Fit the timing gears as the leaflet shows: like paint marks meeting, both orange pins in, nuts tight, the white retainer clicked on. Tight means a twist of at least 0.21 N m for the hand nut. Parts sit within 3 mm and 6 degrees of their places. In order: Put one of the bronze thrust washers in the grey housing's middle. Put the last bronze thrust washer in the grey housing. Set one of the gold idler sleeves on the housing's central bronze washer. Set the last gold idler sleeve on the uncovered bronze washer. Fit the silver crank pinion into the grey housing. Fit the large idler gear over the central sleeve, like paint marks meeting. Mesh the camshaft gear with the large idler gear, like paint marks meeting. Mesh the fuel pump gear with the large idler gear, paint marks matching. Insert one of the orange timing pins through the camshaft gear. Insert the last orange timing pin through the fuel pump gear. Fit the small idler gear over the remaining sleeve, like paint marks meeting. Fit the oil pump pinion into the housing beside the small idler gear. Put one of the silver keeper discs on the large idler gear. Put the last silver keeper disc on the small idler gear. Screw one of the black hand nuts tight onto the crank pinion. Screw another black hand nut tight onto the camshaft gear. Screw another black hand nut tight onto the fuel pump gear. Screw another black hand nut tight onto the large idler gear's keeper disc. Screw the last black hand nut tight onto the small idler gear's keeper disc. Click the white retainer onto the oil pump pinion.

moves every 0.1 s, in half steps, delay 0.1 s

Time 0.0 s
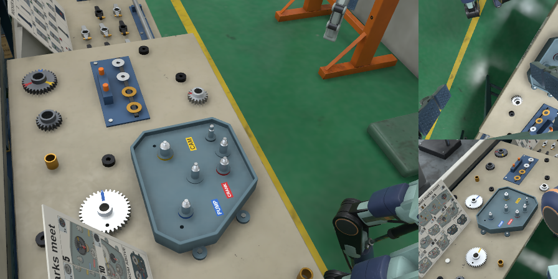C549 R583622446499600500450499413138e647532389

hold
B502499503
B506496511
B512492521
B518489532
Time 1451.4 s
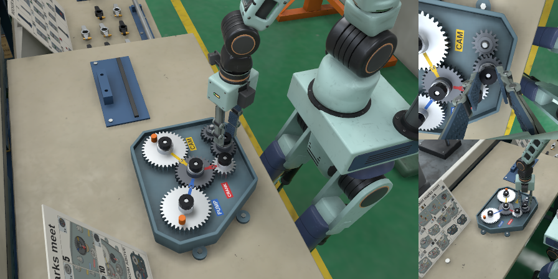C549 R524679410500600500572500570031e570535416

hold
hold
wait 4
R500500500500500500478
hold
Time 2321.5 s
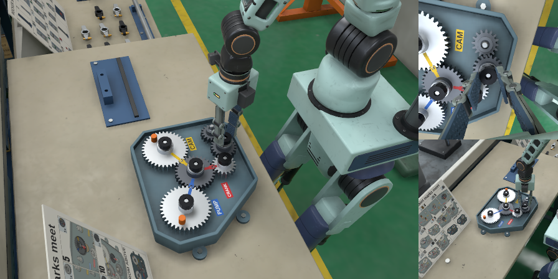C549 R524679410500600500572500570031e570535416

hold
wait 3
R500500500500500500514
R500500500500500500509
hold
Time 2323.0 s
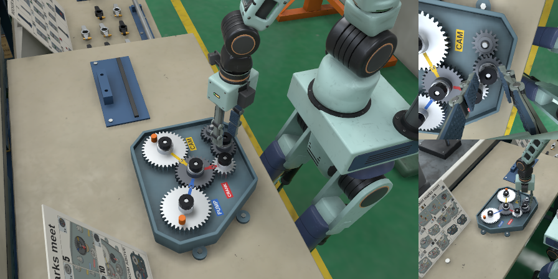C549 R524679410500600500572500570037e570535416

hold
hold
hold
hold
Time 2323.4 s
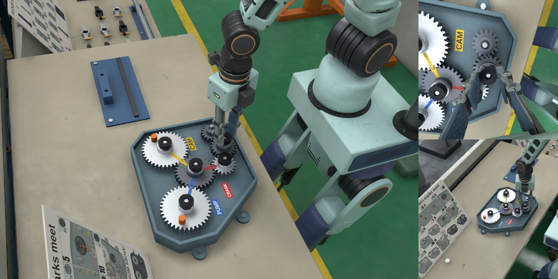C549 R524679410500600500572500570031e570535416

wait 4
R500500500500500500514
R500500500500500500509
hold
hold
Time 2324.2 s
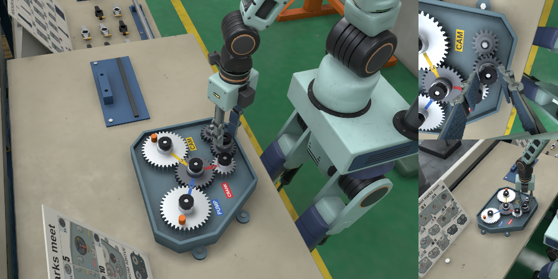C549 R524679410500600500572500570042e570535416

hold
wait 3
R500500500500500500478
hold
hold
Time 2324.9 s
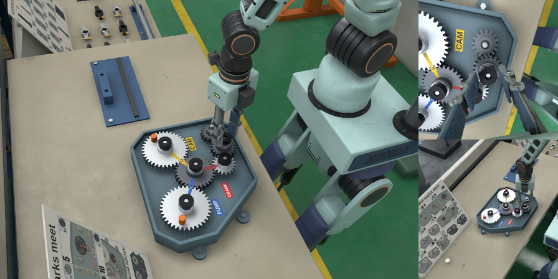C549 R524679410500600500572500570037e570535416

hold
hold
hold
hold
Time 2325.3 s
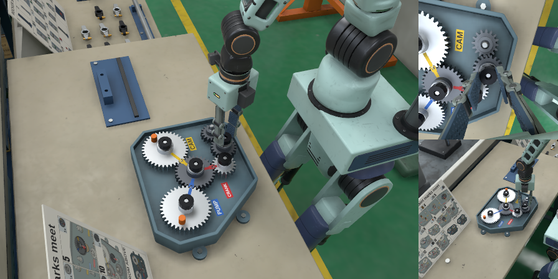C549 R524679410500600500572500570031e570535416

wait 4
R500500500500500500515
R500500500500500500509
hold
hold
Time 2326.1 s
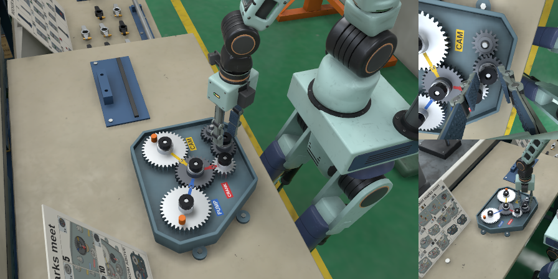C549 R524679410500600500572500570041e570535416

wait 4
R500500500500500500478
hold
hold
hold
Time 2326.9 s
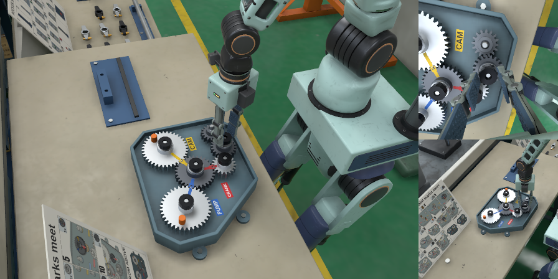C549 R524679410500600500572500570033e570535416

hold
hold
hold
hold
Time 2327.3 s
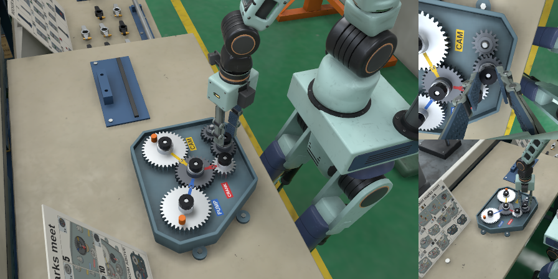C549 R524679410500600500572500570031e570535416

hold
hold
hold
R500500500500500500515
R500500500500500500509
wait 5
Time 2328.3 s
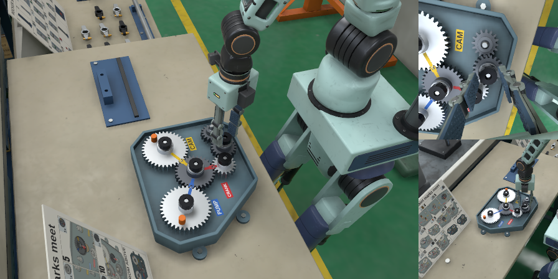C549 R524679410500600500572500570041e570535416

hold
hold
hold
R500500500500500500478
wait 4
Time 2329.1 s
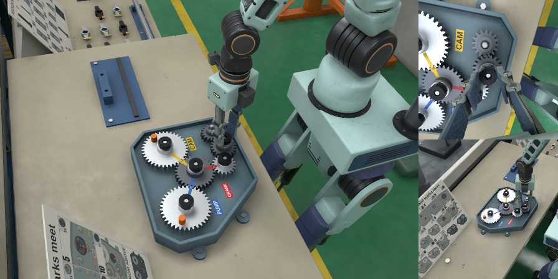C549 R524679410500600500572500570032e570535416

hold
hold
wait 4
R500500500500500500515
R500500500500500500509
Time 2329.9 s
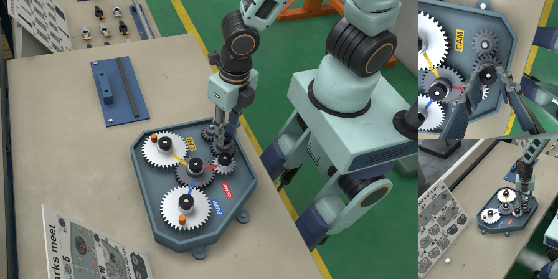C549 R524679410500600500572500570031e570535416

hold
hold
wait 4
R500500500500500500478
hold
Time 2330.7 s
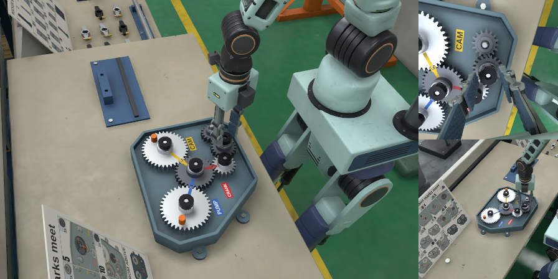C549 R524679410500600500572500570041e570535416

hold
hold
hold
hold
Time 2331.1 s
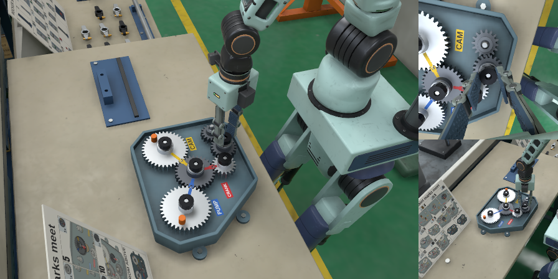C549 R524679410500600500572500570032e570535416

hold
hold
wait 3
R500500500500500500515
R500500500500500500509
